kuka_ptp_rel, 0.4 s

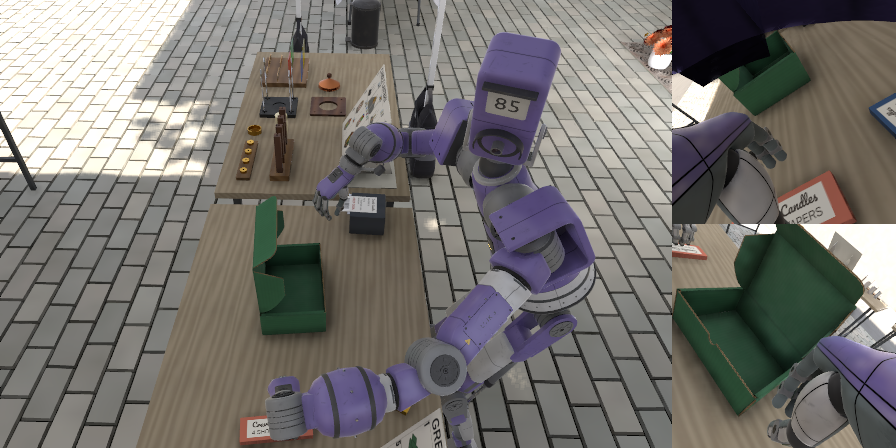R joints 40 56 -8 138 54 -86 26, 413 -222 164, 0 0 -100, 94 34 0, 12, tips 15 33 124, 22 61 126, 4 60 126, -13 61 121. L joints 83 34 -31 43 82 -95 -92, 576 305 65, 0 -1 -100, -5 100 -1, 79, tips 15 0 124, 21 -93 125, 4 -94 125, -12 -94 121. Torso joints 429. Base. Camera 574 856 1108, -12 -73 -67, -99 14 1

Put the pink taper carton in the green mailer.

R: GRIP(12.5)
L: PTP_REL {A1 -0.44, A2 -3.20, A3 -0.45, A4 -8.50, A5 -1.51, A6 3.86, A7 -6.62}
L: GRIP(68.7)
L: SET_thumb({thumb_x 0.1, thumb_y -5.3, thumb_z 0.4})
L: SET_index({index_x 0.0, index_y 4.5, index_z 0.5})
L: SET_middle({middle_x 0.0, middle_y 0.9, middle_z 0.0})
L: SET_ring({ring_x 0.0, ring_y 2.1, ring_z 0.0})
